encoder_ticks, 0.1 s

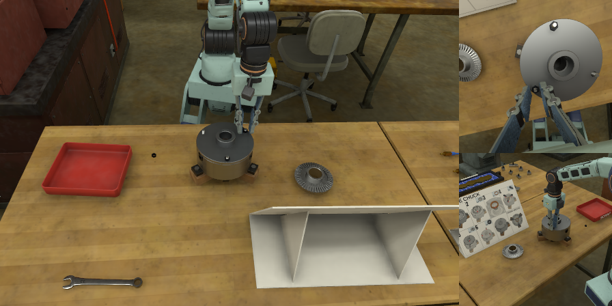R joints -13 8 9 106 -1 65 8, 421 149 1004, 0 0 -100, 25 -97 0, 20. Torso joints 273. Base. Camera 1079 175 1583, -68 -7 -73, -16 99 6
1899,2143,2145,3259,2032,2789,2138,20,273,0,0,2048

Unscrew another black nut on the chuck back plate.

1874,2143,2119,3259,2035,2789,2448,20,273,0,0,2048
